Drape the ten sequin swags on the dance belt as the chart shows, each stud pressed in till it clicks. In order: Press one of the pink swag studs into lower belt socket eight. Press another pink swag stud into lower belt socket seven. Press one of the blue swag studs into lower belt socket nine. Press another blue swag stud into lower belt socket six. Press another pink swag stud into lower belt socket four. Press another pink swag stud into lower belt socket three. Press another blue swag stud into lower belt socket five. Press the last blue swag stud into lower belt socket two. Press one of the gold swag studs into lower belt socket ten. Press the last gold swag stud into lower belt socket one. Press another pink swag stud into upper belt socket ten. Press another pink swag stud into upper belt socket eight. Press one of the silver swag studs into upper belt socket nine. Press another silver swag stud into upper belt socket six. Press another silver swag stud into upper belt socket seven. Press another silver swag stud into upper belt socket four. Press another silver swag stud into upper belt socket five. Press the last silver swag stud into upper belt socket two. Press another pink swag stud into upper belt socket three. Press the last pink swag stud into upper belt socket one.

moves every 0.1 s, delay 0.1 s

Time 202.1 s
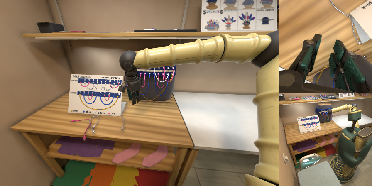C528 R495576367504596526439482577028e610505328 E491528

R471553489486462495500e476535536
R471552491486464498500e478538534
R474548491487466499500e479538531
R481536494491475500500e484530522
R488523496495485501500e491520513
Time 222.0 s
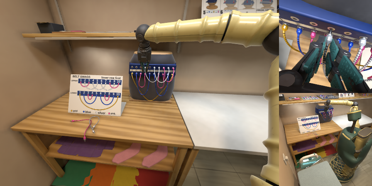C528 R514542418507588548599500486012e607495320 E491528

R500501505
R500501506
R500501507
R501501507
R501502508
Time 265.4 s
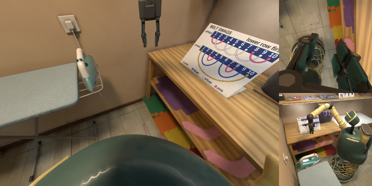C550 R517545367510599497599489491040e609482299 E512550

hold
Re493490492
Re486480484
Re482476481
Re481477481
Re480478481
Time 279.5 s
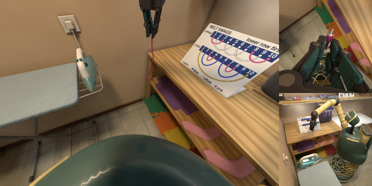C550 R518534367511597521589500454012e601464277 E512550

hold
hold
hold
hold
hold
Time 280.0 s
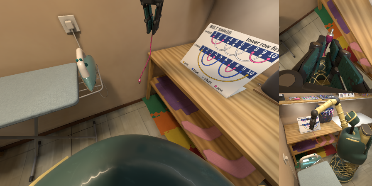C550 R518531367511597522589500454012e601463275 E512550

hold
B500500498
B500500490
B500500478
R502499499 B500500466
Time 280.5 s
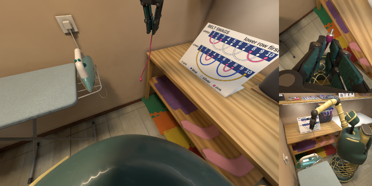C550 R518532367511597522589500454012e601463276 E512550

B500500454
B500500444
R501500500 B500500437
B500500431
B500500427
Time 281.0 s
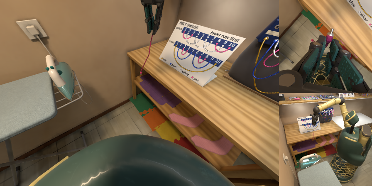C550 R519532367511597522589500454012e600463278 E512550

R500499499500501500500 B500500424
B500500425
B500500428
B500500432
B500500440
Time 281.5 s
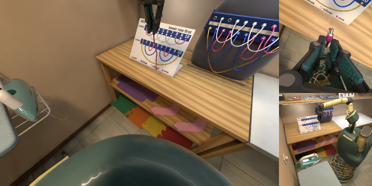C550 R519531367511597521588500453012e600463278 E512550

R499500500 B500500448
B500500458
R498500500 B500500470
B500500482
R498500501
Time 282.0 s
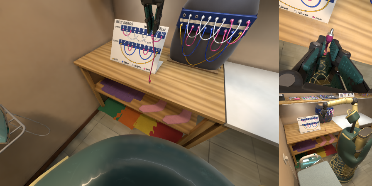C550 R519531367511597521588500453012e601463276 E512550

hold
hold
R499500500500499500500
hold
hold
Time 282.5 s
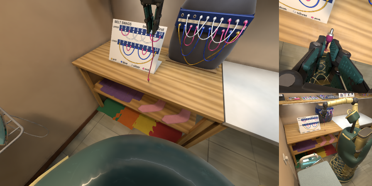C550 R519531367511597522589500454012e601463275 E512550

hold
hold
hold
E489489
E465464
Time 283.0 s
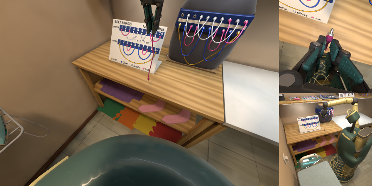C550 R518532367511597522589500454012e601463276 E512550

E439436
E425421
E431428
E455453
hold
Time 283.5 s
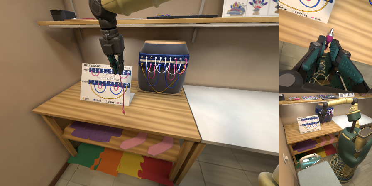C531 R474540362504597524599500484012e581471300 E494531

hold
hold
hold
hold
hold
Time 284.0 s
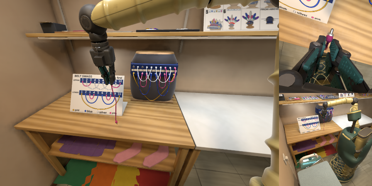C528 R468541360503597524599500488012e577472303 E491528

hold
hold
hold
hold
hold
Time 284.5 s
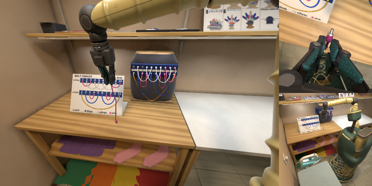C528 R468541360503597524599500488012e577472303 E491528

hold
hold
hold
hold
hold
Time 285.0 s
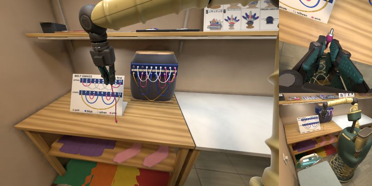C528 R468541360503597524599500488012e577472303 E491528

hold
hold
hold
hold
hold
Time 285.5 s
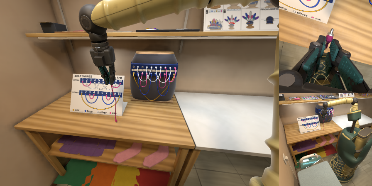C528 R468541360503597524599500488012e577472303 E491528

hold
hold
hold
hold
hold
